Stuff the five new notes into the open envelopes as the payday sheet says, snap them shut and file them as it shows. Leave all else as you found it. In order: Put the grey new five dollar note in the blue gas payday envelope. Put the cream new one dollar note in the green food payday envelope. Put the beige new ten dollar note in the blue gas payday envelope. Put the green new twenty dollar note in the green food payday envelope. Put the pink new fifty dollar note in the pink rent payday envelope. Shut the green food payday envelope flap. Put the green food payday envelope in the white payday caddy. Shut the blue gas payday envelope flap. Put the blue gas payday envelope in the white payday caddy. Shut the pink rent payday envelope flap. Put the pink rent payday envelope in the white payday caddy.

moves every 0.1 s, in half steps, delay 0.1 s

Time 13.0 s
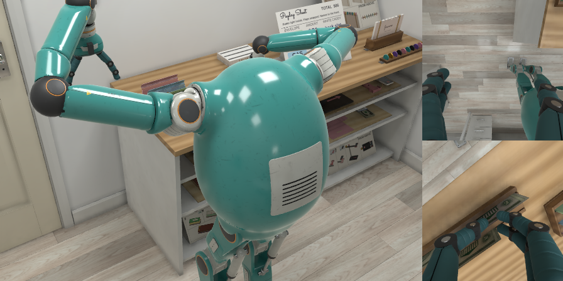C537 R536744653473596505404473498012t500485646i512514646m488514647e625674638 L417668543499600500586501550126t500575645i512426647m488426647e412639476

R500516500
hold
hold
Rt500505500i500496500m500496500
Rm500495500
Rt500505500i500496500m500495500
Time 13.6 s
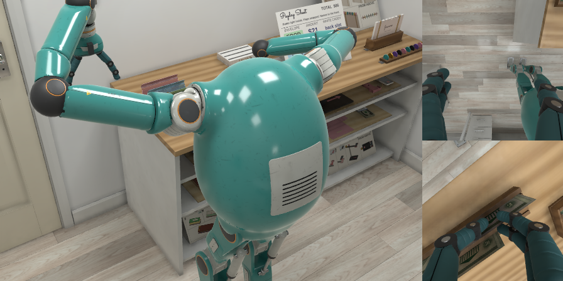C537 R536747653473596505404473498011t500485646i512514646m488514647e624676638 L417668543499600500586501550126t500575645i512426647m488426647e412639476

Rt500505500i500495500m500495500
Rt500505500i500495500m500495500
Rt500505500i500495500m500495500
Rt500501500i500499500m500499500
Rt500509496i500493497m500492497
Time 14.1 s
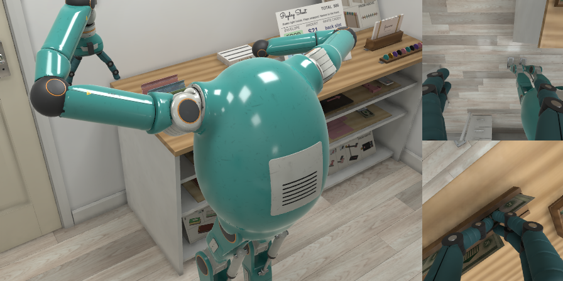C537 R536747653473596505404473498000t500493646i512507647m488506647e624676638 L417668543499600500586501550126t500575645i512426647m488426647e412639476

Rt500518490i500487494m500486493
Rt500523486i500483491m500481490
hold
Rt500519488
R500478500
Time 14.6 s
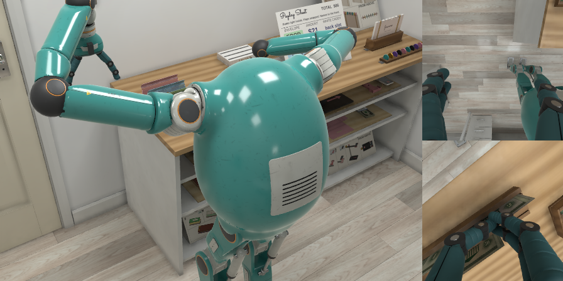C537 R536747653473596505404473498000t500498644i512502644m488504646e624676638 L417668543499600500586501550126t500575645i512426647m488426647e412639476

R500446500m500484492
R498416501
R496398501502500499500
R484400501503500501500e491454505
R461408502505498503500
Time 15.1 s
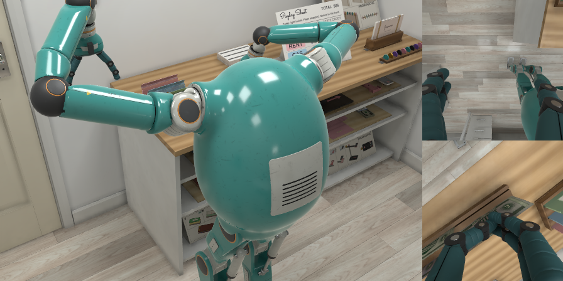C537 R536731653473596506404473498000t500499643i512502644m488503646e625668638 L417668543499600500586501550126t500575645i512426647m488426647e412639476

R435426500508498504500
R411452498510498505500
R398476501511496507500t500517490
R393492500513496508500
R392500498514496510500
